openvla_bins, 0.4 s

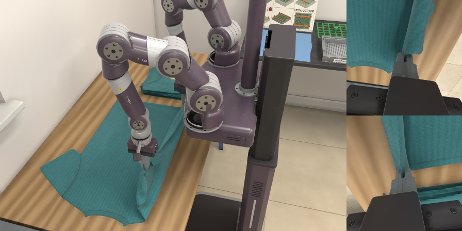R 59 -67 1668, 4 76 65, -96 -15 23, 4. L -102 178 1243, 4 76 65, 96 15 -24, 3. Base. Camera 1090, -4 -76 -65

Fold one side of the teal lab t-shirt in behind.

140 130 124 128 128 128 10 140 130 124 128 128 128 10 142 127 128
